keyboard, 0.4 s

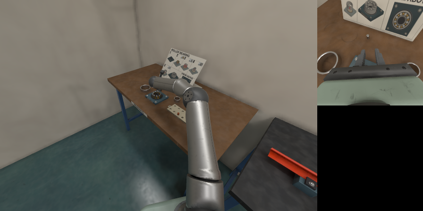R 42 515 854, 31 60 74, 92 1 -39, 28. Base. Head -10 40. Camera 592, 0 64 77, 100 0 0

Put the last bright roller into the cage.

> d30 f6 w58 i2 q15 l1
